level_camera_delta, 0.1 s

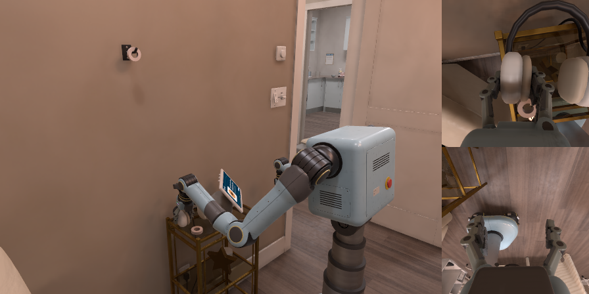R 349 810 1580, 8 99 -9, 74 0 67, 104. L -187 720 1243, -19 93 31, 85 0 52, 50. Camera 1451, 0 29 96, 100 1 0

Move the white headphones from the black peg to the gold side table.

R500500500 L501506500500500500488
